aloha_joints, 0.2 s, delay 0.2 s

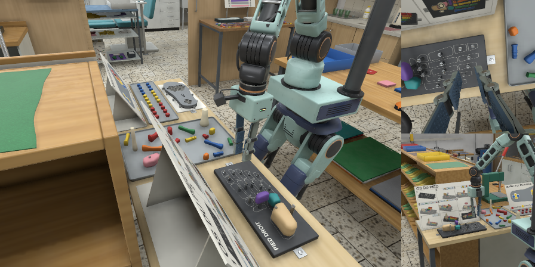R joints -18 27 15 111 -10 43 32, 422 229 962, 0 0 -100, 10 -99 0, 28. Torso joints 392. Base. Camera 764 697 1389, -34 -76 -55, -92 39 3
[-0.318, 0.468, 0.256, 1.936, -0.167, 0.753, 0.567, 0.20, 0.392, 0.000, 0.000, 0.000]

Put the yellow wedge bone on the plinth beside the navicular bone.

[-0.073, 0.368, 0.248, 2.148, -0.143, 0.640, 0.252, 0.20, 0.392, 0.000, 0.000, 0.000]
